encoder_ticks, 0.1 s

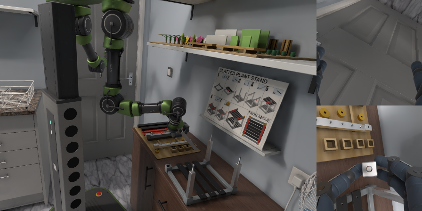R joints 55 -9 111 18 -110 -42, 387 -429 973, 75 13 -65, 66 -30 69, 15, tips 0 -16 145, 12 16 146, -12 16 146. L joints 41 37 76 -30 -114 -46, 531 686 1111, 33 34 -88, -94 6 -33, 126, tips 0 75 145, 12 -74 147, -12 -74 147. Torso joints 771. Base. Camera -440 -1066 1471, 66 68 -32, 73 -67 8
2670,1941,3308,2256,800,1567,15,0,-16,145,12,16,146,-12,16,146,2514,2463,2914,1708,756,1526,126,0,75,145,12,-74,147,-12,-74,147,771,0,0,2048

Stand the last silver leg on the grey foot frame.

2626,1925,3369,2036,806,1397,0,0,-3,140,12,6,143,-12,6,143,2514,2463,2914,1708,756,1526,126,0,75,145,12,-74,147,-12,-74,147,771,0,0,2048
